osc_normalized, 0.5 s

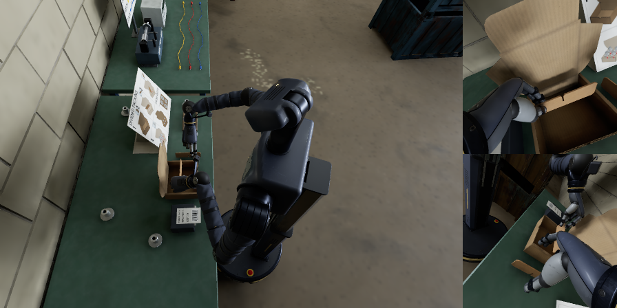R 449 -205 104, -2 7 -100, -36 93 7, 92, tips 15 -7 124, 23 98 125, 6 101 125, -10 41 66, -21 39 59. L 435 16 109, 16 -27 -95, -92 -40 -4, 0, tips 15 -41 124, 23 -54 125, 7 -54 125, -10 -43 56, -22 -42 51. Base. Camera 98 477 1284, 10 -51 -85, -95 -30 7

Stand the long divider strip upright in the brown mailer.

[0.000, -0.002, -0.007, 0.000, 0.000, 0.000, 0.01, 0.001, 0.115, 0.002, -0.001, -0.098, 0.002, -0.001, -0.105, 0.000, 0.000, 0.000, 0.000, 0.000, 0.000, 0.000, 0.001, 0.000, -0.311, -0.011, 0.015, 0.009, 1.00, 0.000, 0.000, 0.000, 0.000, 0.000, 0.000, 0.000, 0.000, 0.000, 0.000, 0.000, 0.000, 0.000, 0.000, 0.000, 0.000, 0.000, 0.000]
